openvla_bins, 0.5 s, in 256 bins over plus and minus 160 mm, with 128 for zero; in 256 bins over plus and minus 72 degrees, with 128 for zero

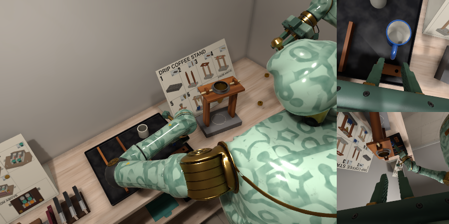R 421 -252 1002, -71 66 27, 36 66 -66, 22. L 33 119 1118, -13 40 91, 83 -45 32, 36. Base. Camera 1824, -9 -69 -72

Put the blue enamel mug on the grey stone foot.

128 128 128 128 128 128 51 123 141 162 128 127 127 84 128 128 128
